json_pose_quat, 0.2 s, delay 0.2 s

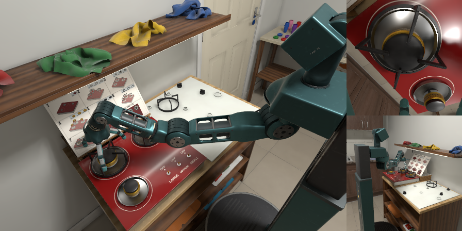R 578 423 155, 2 0 -100, -89 -46 -2, 148, tips 0 -96 146, 83 48 145, -83 48 146. Base. Camera -42 585 834, 55 -50 -67, -71 -70 -6
{"arm": {"position": [0.578, 0.423, 0.155], "rotation": [0.006, -0.855, 0.518, -0.009], "gripper": 0.148, "thumb": [0.000, -0.096, 0.146], "index": [0.083, 0.048, 0.145], "middle": [-0.083, 0.048, 0.146]}, "base": [0.000, 0.000, 0.000]}

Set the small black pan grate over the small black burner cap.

{"arm": {"position": [0.586, 0.418, 0.165], "rotation": [0.025, -0.846, 0.533, -0.012], "thumb": [0.000, -0.083, 0.153], "index": [0.073, 0.043, 0.152], "middle": [-0.072, 0.042, 0.153]}}
